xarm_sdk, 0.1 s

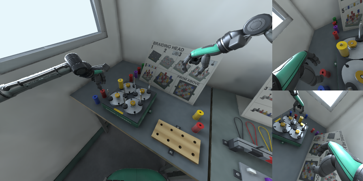R 537 -259 220, -1 0 -100, 70 71 -1, 37, tips 15 21 124, 24 73 125, 6 73 125, -10 40 66, -21 39 59. L 564 217 104, 0 -1 -100, -100 -4 0, 38, tips 15 -20 125, 24 -73 125, 7 -73 125, -10 -40 66, -22 -40 59. Base. Head 1 36. Camera 155 2 469, 71 1 -71, 2 -100 0
right.set_servo_cartesian([537.0, -258.9, 219.8, -179.7, -0.1, 135.3])
right.set_gripper_position(328)
right.move_thumb(15.3, 20.8, 123.9)
right.move_index(23.6, 72.8, 125.1)
right.move_middle(6.3, 73.1, 125.1)
right.move_ring(-9.8, 40.3, 65.8)
right.move_little(-21.5, 39.1, 59.4)
left.set_servo_cartesian([563.9, 217.4, 104.0, 179.8, -0.5, -87.8])
left.set_gripper_position(339)
left.move_thumb(15.2, -20.1, 124.7)
left.move_index(23.8, -73.5, 125.4)
left.move_middle(6.6, -73.4, 125.4)
left.move_ring(-9.9, -40.1, 65.9)
left.move_little(-21.5, -39.6, 59.0)
base.move(0.0, 0.0, 0.0)
head.move(1.0, 36.0)

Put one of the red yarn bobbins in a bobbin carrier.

right.set_servo_cartesian([537.3, -258.8, 219.9, -179.6, -0.1, 135.3])
right.set_gripper_position(330)
right.move_thumb(15.4, 20.6, 124.0)
right.move_middle(6.3, 73.1, 125.0)
right.move_ring(-9.9, 40.4, 65.5)
right.move_little(-21.2, 39.3, 59.2)
left.set_servo_cartesian([563.3, 224.7, 92.0, 179.7, 0.1, -86.1])
left.set_gripper_position(342)
left.move_thumb(15.3, -20.1, 124.7)
left.move_index(23.7, -73.5, 125.4)
left.move_ring(-9.9, -40.0, 65.9)
left.move_little(-21.3, -39.6, 58.7)
base.move(0.0, 0.1, 0.0)
head.move(1.1, 36.0)
